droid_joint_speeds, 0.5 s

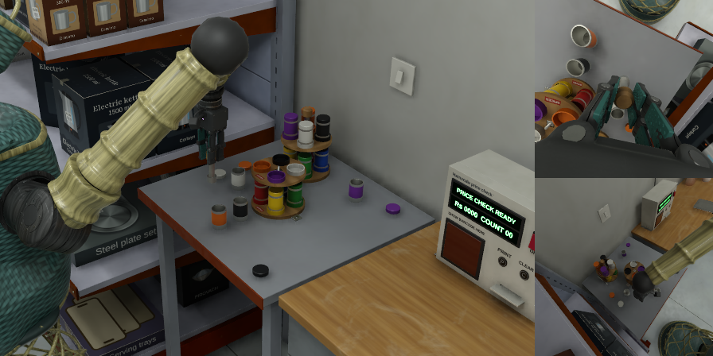R joints 144 25 38 117 -49 -56 -120, 631 -94 156, 0 1 -100, 7 100 1, 25. Torso joints 564. Base. Camera -626 -1546 1223, 61 60 -51, 70 -71 1

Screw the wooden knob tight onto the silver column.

[0.01, 0.23, 0.04, -0.35, 0.02, -0.40, -0.65, 1.00, 0.000, 0.000, 0.000, 0.000]
